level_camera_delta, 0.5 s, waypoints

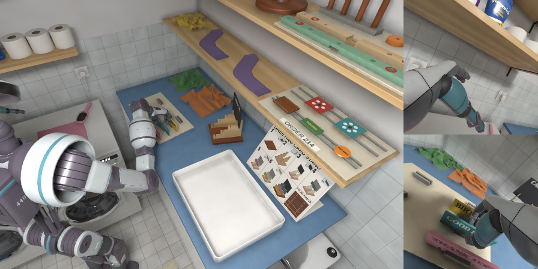R -268 1143 1195, 5 100 3, 82 -6 57, 31, tips 20 35 153, 30 85 155, 6 88 155. L -1075 910 1120, 57 37 73, 63 37 -68, 119, tips 21 14 152, 30 -130 154, 6 -130 154. Base. Camera 1201, 0 72 69, 100 0 0

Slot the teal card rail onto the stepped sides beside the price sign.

R500500500500500500472t503520498i501488500m500495501 L500500500t500500500i500500500m500500500
